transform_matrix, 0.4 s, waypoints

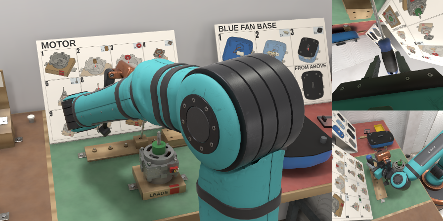R 695 -157 155, 31 -94 -16, 95 31 1, 42. Camera -180 280 655, 76 -43 -49, -48 -88 2
matrix: -0.047 0.950 0.310 0.695 0.157 0.313 -0.937 -0.157 -0.987 0.005 -0.164 0.155; gripper: 0.042

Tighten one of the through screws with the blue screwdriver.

matrix: -0.204 0.948 0.245 0.696 0.609 0.319 -0.726 -0.159 -0.766 0.001 -0.642 0.160
